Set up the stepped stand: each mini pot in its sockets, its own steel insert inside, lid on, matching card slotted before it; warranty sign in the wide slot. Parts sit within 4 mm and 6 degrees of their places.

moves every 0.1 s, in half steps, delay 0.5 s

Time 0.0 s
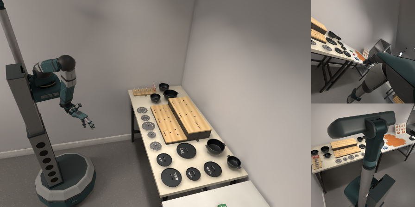C534 R396737508541588476571452448096t515488623i523605624m506606625e376621517

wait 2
Ri501500500
Ri502500500m501500500
Rm502500500
Rm502500500
hold
Ri501500500
hold
Rt500501500i500499500m500499500
R506502510508500500500t500511501i500485501m500488500
R516506524522502498500t500513501i500485501
R531508543540506497500t500514501i500487500m500488500
R543510563556508499500t500513500i500489500m500488500
R550512581566512503500t500513500i500488500m500488500
R552512591570518507500t500512500i500488500m500488500
R550510599570522513500t500511500i500488500m500488500
R546508607568526517500t500510500i500488500m500488500
R540504613564530523500t500509500i500493500m500488500
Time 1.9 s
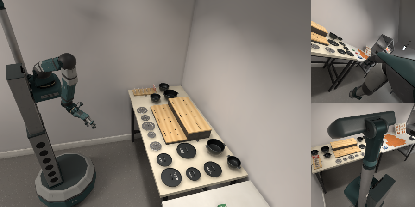C534 R399739514542590489569460440076t515501624i524590625m506594625e377618521

R536502619561534529500t500509500i500495500m500495500
R530500623553538535500t500503500i500497500m500495500
R524498628547542539500t500504500i500497500m500496500
R516496630537546543500t500503499m500497499
R508492632527548546500t501511497i499494498m500495498
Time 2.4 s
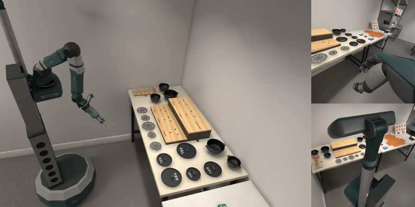C534 R412742540538584538557511418040t515519625i524571626m506575625e379608540

R500488632517548546500t500503499i500498499m500498499
R492484628507550544500t500506499i500497499m500496499
R488484610499544538500t500507498i500497499m500496499
R488486582495532528500t500498501i500502501m500501501
R491492548494520516500t500493502i500504502m500504502
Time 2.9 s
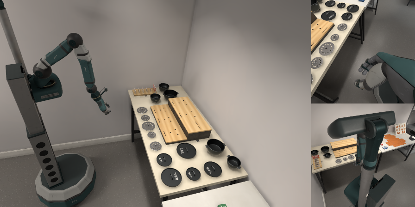C534 R419741573533572561513561422024t515527624i524565625m506566625e376601563

R496498518
Ri500502500
hold
hold
hold
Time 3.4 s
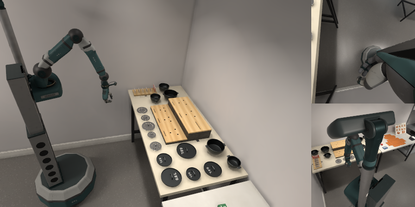C534 R417738603531580552460560431010t516536622i523561624m506561624e371601582

hold
B505500500
B514500500
B524500500
B532500500
B540500500
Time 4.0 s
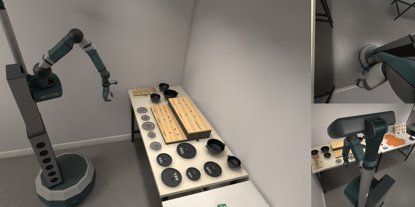C534 R417738605530581550456559432022t515528624i523565625m506565626e371601584

B548500500
B555500500
B560500500
B565500500
B569500500
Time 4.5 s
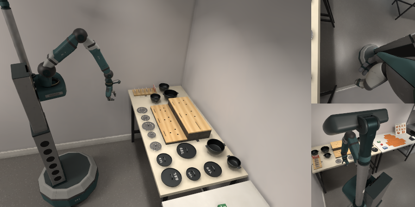C534 R424738610530581550456559432022t515528624i523565625m506565626e379601589

B570500500
B570500500
B570500500
B569500500
B566500500
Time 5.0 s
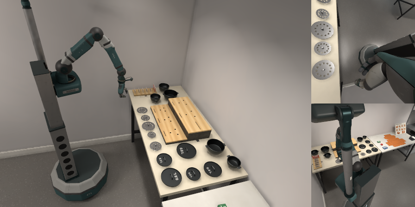C534 R449738626530581550456559432022t515528624i523565625m506565626e404601605

B561500500
B555500500
B549500500
B542500500
B534500500
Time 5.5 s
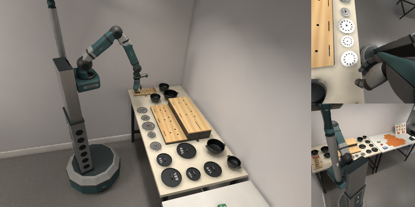C534 R481738647530581550456559432022t515528624i523565625m506565626e435601626

B525500500
B515500500
hold
hold
hold
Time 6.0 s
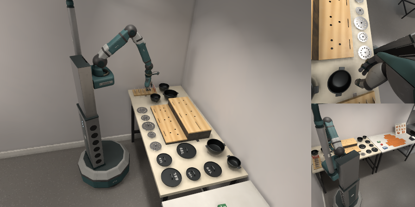C534 R505738662530581550456558432022t515528624i523565625m506565626e459601641

hold
hold
hold
hold
hold
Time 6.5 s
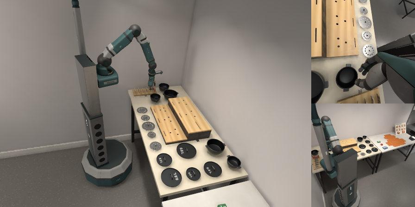C534 R511738666530581550456559432022t515528624i523565625m506565626e465601645

R500508500e500508500
R500522500e500522500
R500536500e500536500
R500548500e504546502
R500552500e506548502
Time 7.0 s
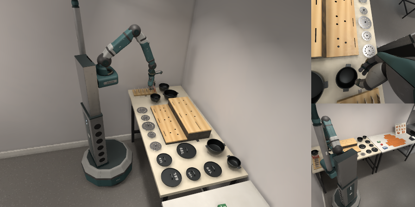C534 R511738666530581550456559432022t515528624i523565625m506565626e465601645

R500544500e502544500
R500542500e500542500
R500540500e500540500
R500540500e500540500
R500538500e498540500
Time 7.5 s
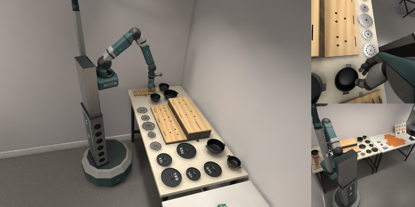C534 R511745666530581550456559432022t515528624i523565625m506565626e466608645

R500540500e498540500
R500536500e498538498
R500528500e494532496
hold
hold
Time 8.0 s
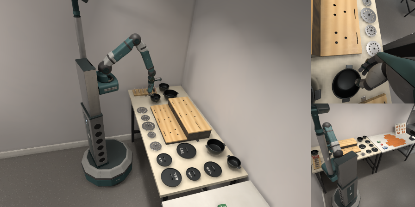C534 R511757666530581550456559432022t515528624i523565625m506565626e466620645

hold
hold
hold
R498522498
R498544496500502500500
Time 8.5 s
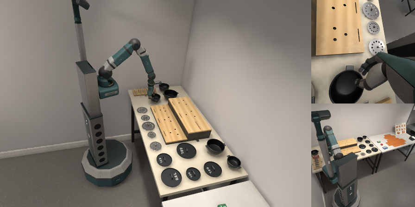C534 R511765666530581550456559432022t515528624i523565625m506565626e465628645

R500554500
R504554506500500500500
R502546506
R502536504
R500520502
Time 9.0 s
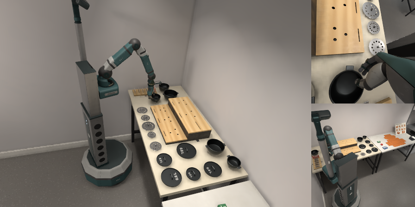C534 R511766666530581550456559432022t515528624i523565625m506565626e466629645

hold
hold
Rt500506500i500496500m500494500
hold
Ri500496500m500494500
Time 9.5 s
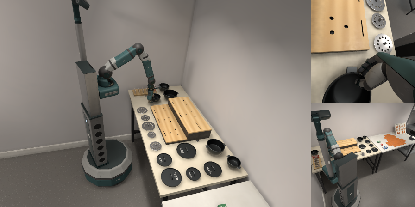C534 R511779667530581550456558432022t515528624i523565625m506565626e472639648

Rt500505500i500496500m500494500
Rt500499500i500496500m500494500
Ri500496500m500494499
Ri500495500m500495499
Ri500495500m500499500
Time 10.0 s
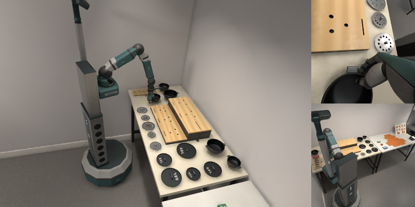C534 R511780667530581550456558432013t516533624i523562625m506560626e473639649

Ri500495500
Rt500502500i500499500m500498499
Rt500508498i500499499m500496498
Rt501513497i499496498m500493497
Rt501514495i499494497m499492496
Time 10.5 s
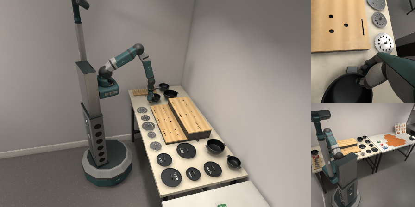C534 R511780667530581550456558432008t515532625i524556625m506553626e473639649

Rt501511497
Rt500509497i498493497m499490495
hold
hold
hold
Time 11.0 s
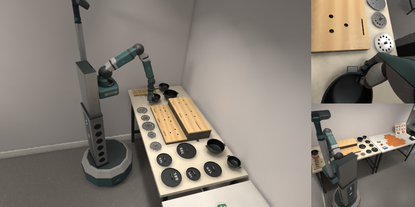C534 R511780667530581550456558432002t516537624i524554625m507553626e473639649

R502498500
R502496500
hold
hold
R500482496
R502466490
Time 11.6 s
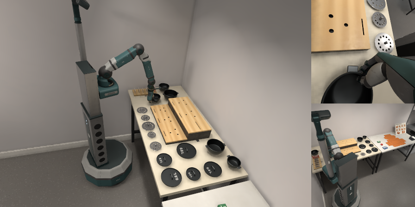C534 R511780667530581550456558432000t516538623i523553625m507553626e473640649

R509458472
R517454452502498498500
R525458428
R532466409
R536474399
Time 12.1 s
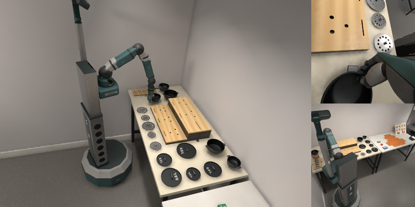C534 R512778667530581550455558432001t516538623i523553625m507553626e472639649

R538478397502498498500
R538482395
R536486395500498498500
R538488397500496498500m499489494
R538490397500494498500
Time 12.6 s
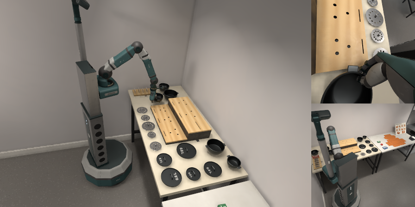C534 R518768649529581551456558432001t516538623i523553625m507553626e471631637

R538492395500494498500
R538494395500494498500
R538496395500494498500
R538498397500492498500
R536502403500492498500
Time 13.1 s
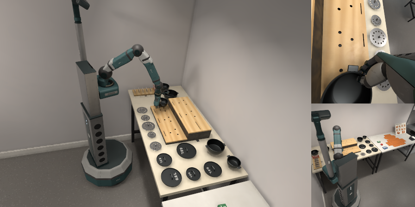C534 R528765622528581552458559431001t516538623i523553625m508553626e473631620

R530506413500492498500
R523512436500494498500
R515514458500496498500
R506508480t500508498i499494498m497489494
hold
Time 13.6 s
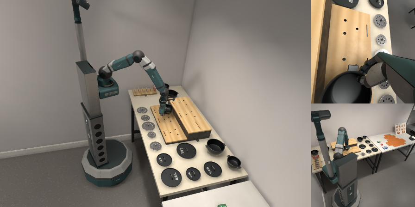C534 R538765594524580555463560429001t516537623i523553625m508553626e475638604

hold
hold
R500496500
hold
R498498500502496498500
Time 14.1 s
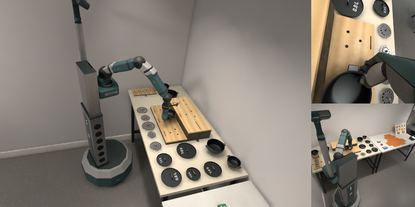C534 R543768582522580556466560427001t516537624i524554625m507553626e478646596

R498500498502492498500
R498502498502490498500
R500502498502488496500
R500502498500488496500
R498502498502488496500
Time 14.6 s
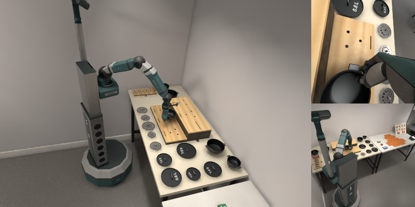C534 R543768582522580556467560427001t517537624i524554625m507552625e478646596

R498502500502492498500
R500498500502496498500t499509497
R500496500
hold
hold
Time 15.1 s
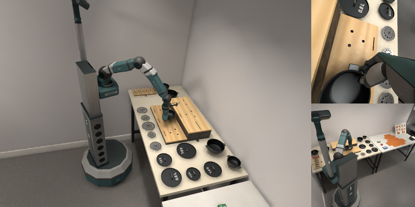C534 R542770582518580557475560424001t517537624i524554625m507552625e478647595

hold
hold
R498496500
hold
hold
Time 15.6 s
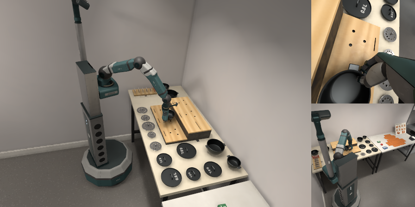C534 R542770582517580558478560423001t517537624i524554625m507552625e478647595

hold
R500506498502498500500
R500516498502496500500
R498520498t498509497
R498518498
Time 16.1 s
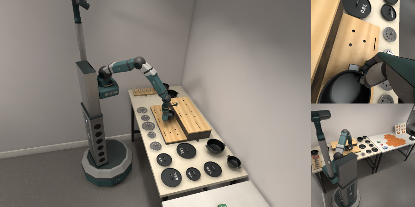C534 R542770582517580558478560423001t517537624i524554625m507552625e478647595

R500514498
R500512500
R498506500
R498502500
hold
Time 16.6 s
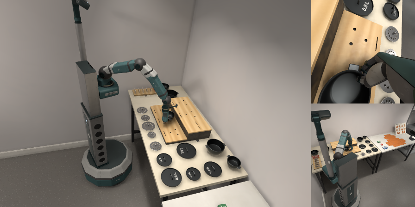C534 R542774582515580558479560423001t516537624i524554625m507552625e479650595

hold
R500502502500500500500t499505499i499498499m500496498
Rt500501500i500501500m500501500
R500500502t500498500i500502500m500502500
Rt500496500i500504500m500505500
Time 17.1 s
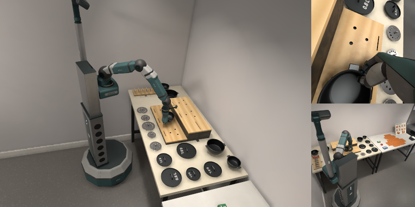C534 R542776581515580558479560423000t516537624i524553625m506550625e480652594

Rt500492499i501510500m500511500
R498496498t499492500i500509501m500511501
R496476496t499494500m500510502
R496454492500502500500t499495500i500505501m500511502
R498432494t499499500m500505500
R496418504500502500500t500503500m500501500
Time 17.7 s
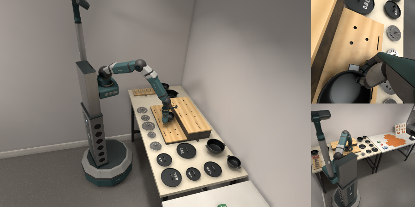C534 R542776582515580558479560423007t516532624i523556625m507554624e480652594

R497418530
R497424560500502502500
R498440592500504502500
R496456614500504502500
R496474628
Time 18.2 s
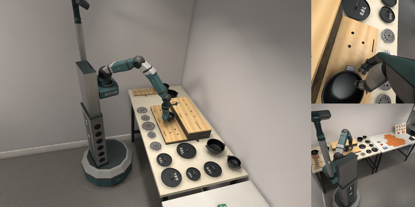C534 R542765581516580558478560423027t515525624i524565626m506567625e477645595

R494486632500502502500
R494496632
R494502634500502500500
R494508634500502500500
R494512632500502500500
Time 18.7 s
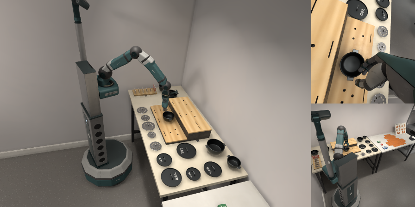C534 R541749602518580557476560424023t515528624i524566626m506566625e471631606

R496516632500502502500
R496516632500502502500
R496518632500504500500
R494520630500504500500
R494522630500504500500
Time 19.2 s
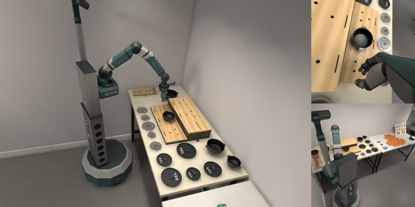C534 R539749638519580557474560424023t515528624i524566626m506566625e470628624

R494522630500504500500
R494524630500506500500
R494524630500506500500
R494526626500508500500
R496524618500508498500
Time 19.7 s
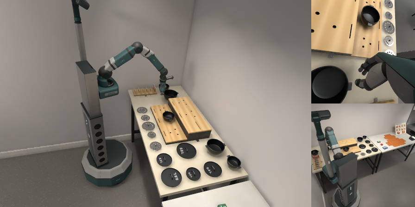C534 R538754674519581556471559425023t515528624i524566626m506566625e471634643

R498520594500506498500
R497514566500504500500
R499508534
hold
hold
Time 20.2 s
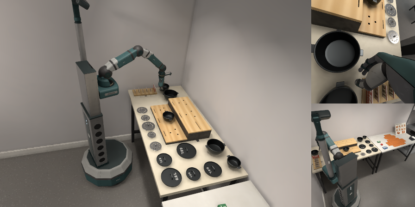C534 R536760708522581553466558426023t515528624i524566626m506566625e471648662

hold
hold
hold
R502500498
hold
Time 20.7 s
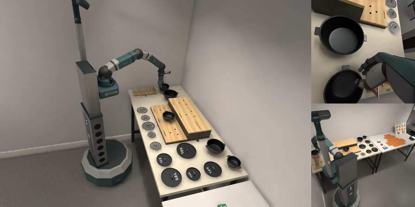C534 R536763721524582553464558427023t515528624i524566626m506566625e470657670

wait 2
R496516502500504500500
R494534502500508500500
R498544504
R502544506
R502544506
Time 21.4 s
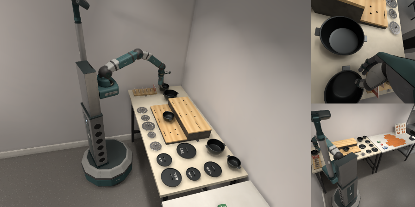C534 R536763720524581553464558427023t515528624i524566626m506566625e470657670

R502542506
R502536506
R502526504
R502514502
R500504500
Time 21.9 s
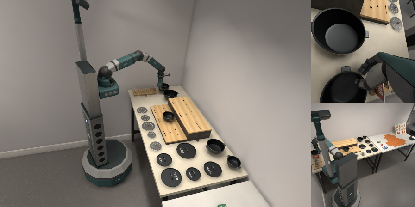C534 R536771721526582552462558428023t515528624i524566626m506566625e471663671

hold
Rt500504500i500494500m500495500
hold
Rt500504500i500493499m500494499
Rt500504500i500493499m500494499
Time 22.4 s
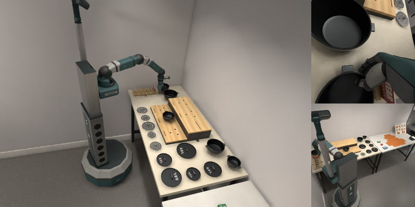C534 R537780722526582552462558428023t515528624i524566626m506566625e472671672

Ri500494500m500495500
Rt500504500m500496500
Rt500499500i500495500m500496500
Ri500500499m500495500
Rt500503499i499497499m500499500
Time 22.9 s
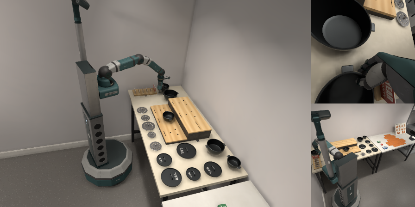C534 R536780722526581552462558428014t516532624i524560626m506561625e472671672

Rt500511497i498495498m500498498
Rt501517495i498492497m499496496
Rt501512497i499493498m499496498
Rt500508498m499495498
Ri498492497
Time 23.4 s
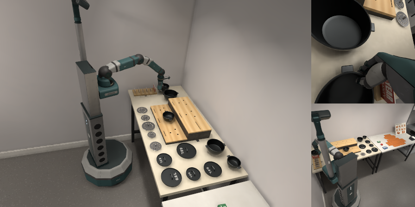C534 R536780722526582552462558428007t516532625i525554626m507554626e472671672

Rt500508497m500494497
Rt501510497i497491496
Rt501512496i497490496m500493496
hold
hold
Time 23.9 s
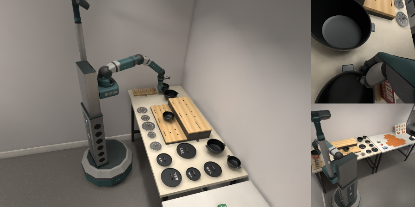C534 R536780722526582552461558428002t516538623i525554626m506554625e472671672

R500480500
R502460496
R504436488
R502416474502498498500
R503410452
R507416432502498498500
R508430416502498498500
R510442404502498498500
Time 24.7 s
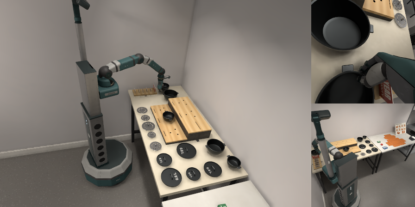C534 R536777722525582551461557428002t516538623i524555626m507555625e472668672

R508454396502498498500
R508462394
R508470392t500510497m499491496
R510476392
R510482392
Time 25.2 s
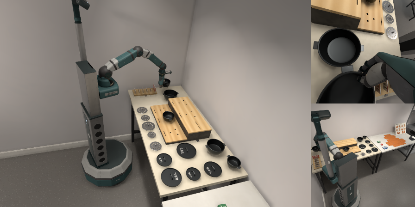C534 R538757709525582552463558427001t516539623i524554626m507555625e470648663

R510484390
R508488390
R508490390
R508492390500502498500
R508494390
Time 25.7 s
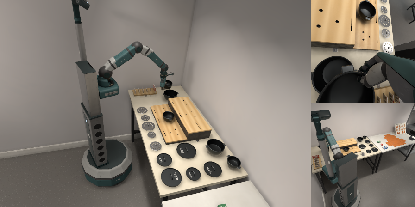C534 R540748680524581553464558428002t515538623i524555626m507555625e470634648

R508498390500502498500
R508498390500504498500
R508500390
R508502390500502498500
R508504390500502498500
